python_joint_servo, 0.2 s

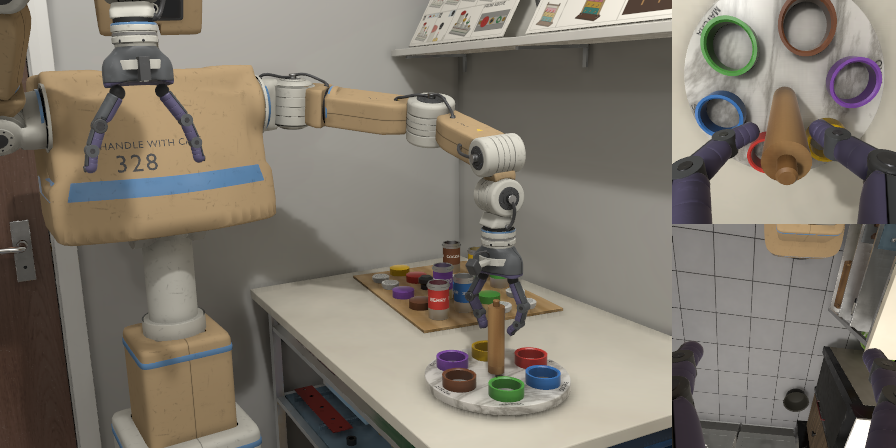R joints 141 -2 -119 71 -84 57 62, 394 -113 469, 0 0 -100, 0 100 0, 126, tips 0 -74 146, 0 74 147. L joints 81 46 -98 55 -74 3 118, 438 473 116, 0 0 -100, -95 -31 0, 40, tips 0 29 146, 0 -28 146. Torso joints 622. Base. Camera 1365 -340 568, -86 46 -21, 48 88 -4
right.servo_j([2.461, -0.031, -2.075, 1.241, -1.462, 0.992, 1.087])
right.gripper.move(0.126)
right.move_thumb(0.000, -0.074, 0.146)
right.move_index(0.000, 0.074, 0.147)
left.servo_j([1.418, 0.797, -1.718, 0.952, -1.295, 0.061, 2.061])
left.gripper.move(0.040)
left.move_thumb(0.000, 0.029, 0.146)
left.move_index(0.000, -0.028, 0.146)
torso.move(0.622)
base.move(0.000, 0.000, 0.000)

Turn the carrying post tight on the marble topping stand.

left.servo_j([1.419, 0.796, -1.721, 0.950, -1.294, 0.064, 2.052])
left.gripper.move(0.032)
left.move_thumb(0.000, 0.025, 0.146)
left.move_index(0.000, -0.023, 0.146)
